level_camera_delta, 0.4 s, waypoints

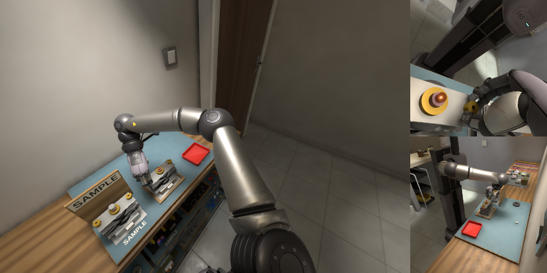R -202 463 290, 0 100 0, 37 0 -93, 12, tips 13 28 103, 20 53 105, 5 52 104, -8 36 47. Base. Camera 583, 0 67 74, 100 0 0

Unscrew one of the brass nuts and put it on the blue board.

R500500499500385499488t499508497i499494498m500496498r500500500 B500500500
